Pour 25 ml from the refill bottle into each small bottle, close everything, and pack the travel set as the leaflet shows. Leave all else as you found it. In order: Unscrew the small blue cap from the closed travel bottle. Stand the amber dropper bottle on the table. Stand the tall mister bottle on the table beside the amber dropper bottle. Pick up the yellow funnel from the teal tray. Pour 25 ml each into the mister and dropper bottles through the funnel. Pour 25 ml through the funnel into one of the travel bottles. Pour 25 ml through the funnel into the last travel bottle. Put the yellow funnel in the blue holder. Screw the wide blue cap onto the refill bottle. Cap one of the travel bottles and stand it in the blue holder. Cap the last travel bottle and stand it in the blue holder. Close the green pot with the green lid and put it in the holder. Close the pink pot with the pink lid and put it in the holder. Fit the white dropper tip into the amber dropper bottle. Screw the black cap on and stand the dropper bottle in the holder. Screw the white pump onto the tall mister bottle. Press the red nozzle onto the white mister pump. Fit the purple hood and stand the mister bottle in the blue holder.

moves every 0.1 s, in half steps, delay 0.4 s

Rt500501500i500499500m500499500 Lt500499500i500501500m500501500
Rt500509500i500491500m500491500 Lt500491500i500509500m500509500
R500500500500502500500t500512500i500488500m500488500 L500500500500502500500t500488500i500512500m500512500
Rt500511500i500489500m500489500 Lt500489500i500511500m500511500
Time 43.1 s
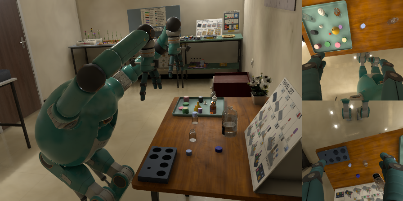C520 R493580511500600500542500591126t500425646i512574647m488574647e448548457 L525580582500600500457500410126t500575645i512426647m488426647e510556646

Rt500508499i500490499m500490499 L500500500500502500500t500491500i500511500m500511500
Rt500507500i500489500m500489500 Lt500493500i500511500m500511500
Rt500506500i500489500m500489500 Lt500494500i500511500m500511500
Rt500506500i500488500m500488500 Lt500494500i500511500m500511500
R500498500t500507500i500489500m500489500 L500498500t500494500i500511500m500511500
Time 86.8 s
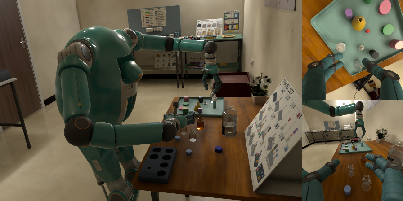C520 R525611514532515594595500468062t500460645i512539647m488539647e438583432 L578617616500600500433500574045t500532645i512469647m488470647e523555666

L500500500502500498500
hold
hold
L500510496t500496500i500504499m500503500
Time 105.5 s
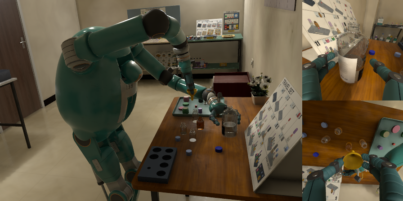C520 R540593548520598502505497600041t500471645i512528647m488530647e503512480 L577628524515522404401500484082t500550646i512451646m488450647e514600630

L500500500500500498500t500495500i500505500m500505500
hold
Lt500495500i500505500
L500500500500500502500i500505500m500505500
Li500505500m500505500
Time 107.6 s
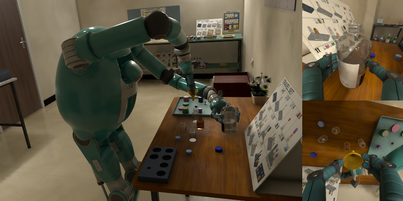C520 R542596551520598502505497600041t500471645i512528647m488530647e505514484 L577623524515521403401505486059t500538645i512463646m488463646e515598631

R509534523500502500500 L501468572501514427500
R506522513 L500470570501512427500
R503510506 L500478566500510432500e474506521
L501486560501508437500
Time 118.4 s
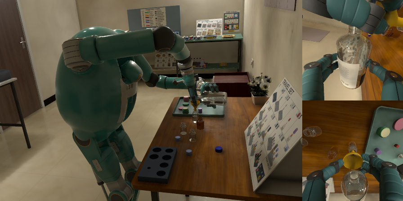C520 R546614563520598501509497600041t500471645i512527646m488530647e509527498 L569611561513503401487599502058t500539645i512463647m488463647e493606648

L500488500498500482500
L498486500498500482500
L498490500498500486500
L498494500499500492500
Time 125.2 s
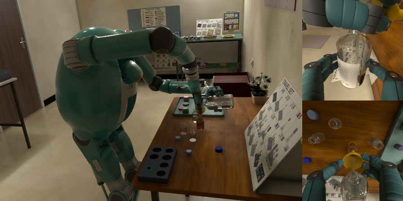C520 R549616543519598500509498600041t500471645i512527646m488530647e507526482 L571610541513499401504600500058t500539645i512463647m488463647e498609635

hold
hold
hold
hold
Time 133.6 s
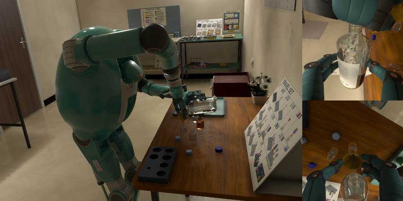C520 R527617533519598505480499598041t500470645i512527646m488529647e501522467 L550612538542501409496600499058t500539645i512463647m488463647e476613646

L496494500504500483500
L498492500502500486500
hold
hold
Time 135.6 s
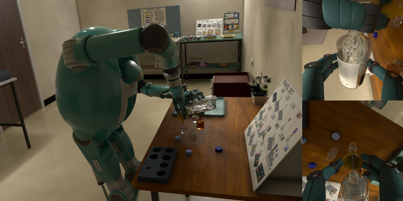C520 R527617533519598505480499598041t500470645i512527646m488529647e501522467 L549610538542498409510599502058t500539645i512463647m488463647e473614645

L500498500500500498500
hold
hold
L500500500502500500500
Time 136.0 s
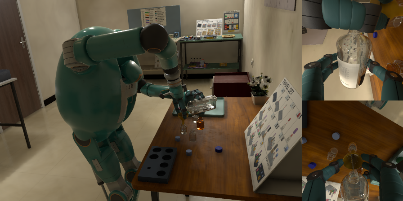C520 R527617533519598505480499598041t500470645i512527646m488529647e501522467 L549610538542498409510599502058t500539645i512463647m488463647e473614645

hold
L500498500
hold
L500498500500500498500
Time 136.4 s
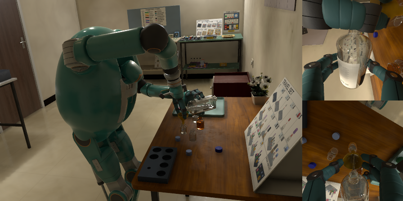C520 R527617533519598505480499598041t500470645i512527646m488529647e501522467 L549610538542497409511599502058t500539645i512463647m488463647e473614645

hold
hold
hold
hold
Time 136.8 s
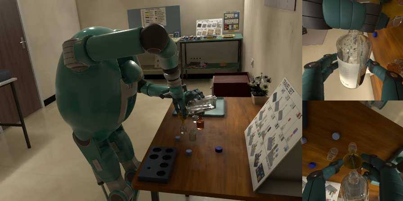C520 R527617533519598505480499598041t500470645i512527646m488529647e501522467 L549610538542498409511599503058t500539645i512463647m488463647e474613646

L500500500500500498500
hold
hold
L500498500
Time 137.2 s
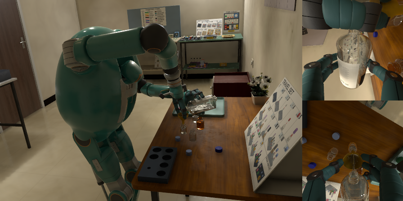C520 R527617533519598505480499598041t500470645i512527646m488529647e501522467 L549610538542498409512599503058t500539645i512463647m488463647e474613645

hold
hold
L500504500499500506500
L502510500498500514500
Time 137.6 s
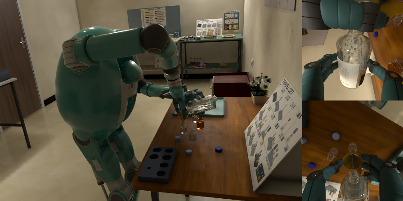C520 R527617533519598505480499598041t500470645i512527646m488529647e501522467 L549610538542497409513599503058t500539645i512463647m488463647e473614645

L502512502496500517500
L502510502496500515500
L502506500497500510500
L502504500499500506500
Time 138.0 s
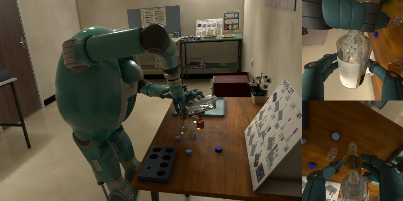C520 R527617533519598505480499598041t500470645i512527646m488529647e501522467 L549610538542498409511599502058t500539645i512463647m488463647e474614645

L500502500
L500500500500500502500
hold
hold
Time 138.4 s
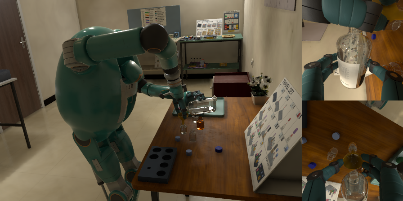C520 R527617533519598505480499598041t500470645i512527646m488529647e501522467 L549612538542500409500600500058t500539645i512463647m488463647e475613646

hold
hold
R500490500 L502484500
R502478498 L504470498
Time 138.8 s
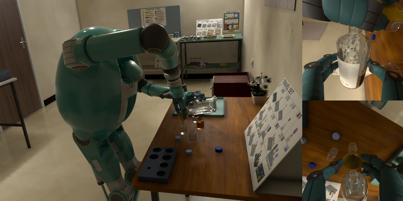C520 R527617533519598505480499598041t500470645i512527646m488529647e501522467 L549612538542501409498600500058t500539645i512463647m488463647e475613646

R507472487e491472493 L509466487
R513472474498500500500e486472484 L515470472
R523480457e483484472 L523480457
R530494444 L530492444
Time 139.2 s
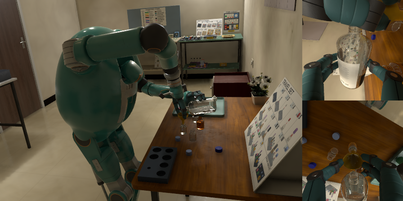C520 R527617533519598505480499598041t500470645i512527646m488529647e501522467 L550611538542501409498600500058t500539645i512463647m488463647e476612647

R531506442498500502500 L531506442
R530510446 L528508448500500498500
R522512461 L520510463
R512510478 L512510478
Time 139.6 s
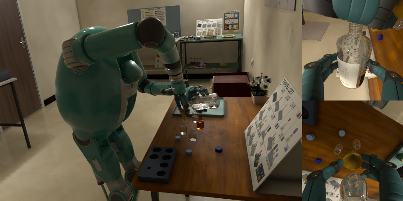C520 R530611527519598504480499598041t500470645i512527646m488529647e498517463 L553605532542501409498600500058t500539645i512463647m488463647e480613641

R505504491 L505506491
hold
hold
hold
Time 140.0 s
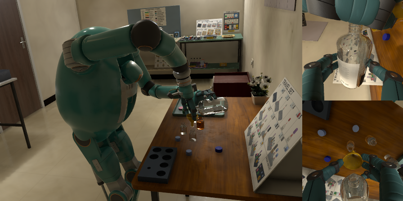C520 R536613516518598504480500598041t500470645i512527646m488529647e495519456 L559607521542500409499600500058t500539645i512463647m488463647e487615632

L500500500
hold
hold
hold
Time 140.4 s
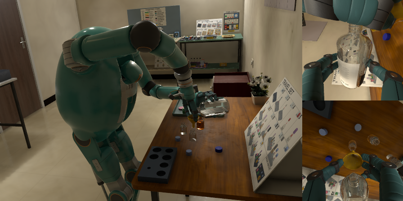C520 R537614515518598504480500598041t500470645i512527646m488529647e494519456 L559607520542500409499600500058t500539645i512463647m488463647e488614631

hold
hold
R496504498 L496504498
R494508497 L492508497
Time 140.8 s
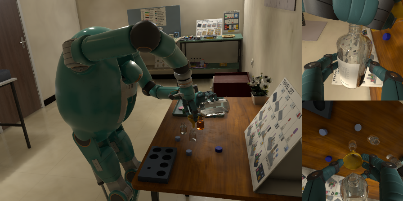C520 R537614515518598504480500598041t500470645i512527646m488529647e494519456 L559607520542500409499600500058t500539645i512463647m488463647e488614631

R494510497 L494508497
R496508498 L498506498502500498500
R498508498 L498506500
R500508500 L498508500
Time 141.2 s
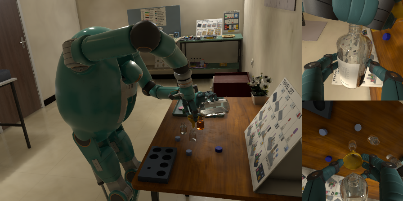C520 R537614515518598504480500598041t500470645i512527646m488529647e494519456 L559608520542500409499600500058t500539645i512463647m488463647e488614631

R500508500 L500508500
R500508500 L502506500500500498500
R500506500 L500504500
hold
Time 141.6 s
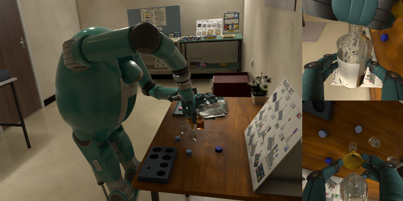C520 R536616514518598504480500598041t500470645i512527646m488529647e494520455 L558609519542500409500600501058t500539645i512463647m488463647e488614631

hold
hold
hold
hold
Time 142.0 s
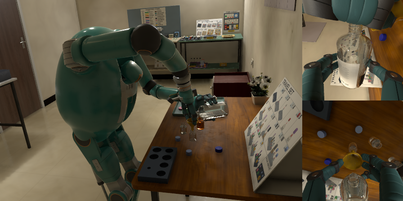C520 R536617514518598504480500598041t500470645i512527646m488529647e495521456 L558611519542500409501600500058t500539645i512463647m488463647e489614632

hold
hold
hold
L500500500500500498500
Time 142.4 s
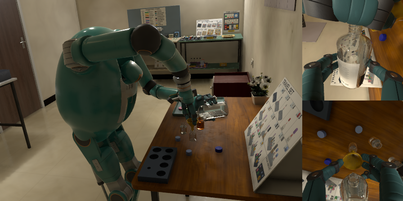C520 R536617514518598504480500598041t500470645i512527646m488529647e495521456 L558611519542500409501600500058t500539645i512463647m488463647e489614632

L496498498501500492500
L494496499504500485500
L494492499504500483500
L496492498502500486500
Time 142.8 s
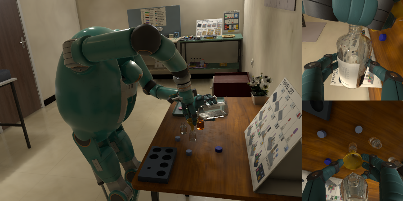C520 R536617514518598504480500598041t500470645i512527646m488529647e495521456 L558611519542500409501600501058t500539645i512463647m488463647e489614632

L500494500501500492500
hold
L500498500
L500498500500500498500
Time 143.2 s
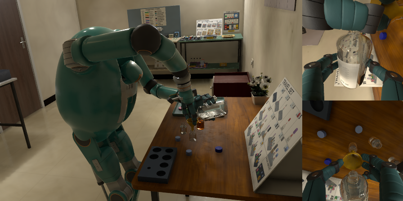C520 R536617514518598504480500598041t500470645i512527646m488529647e495521456 L557610519542498409510599503058t500539645i512463647m488463647e491613634

hold
hold
hold
L498498500
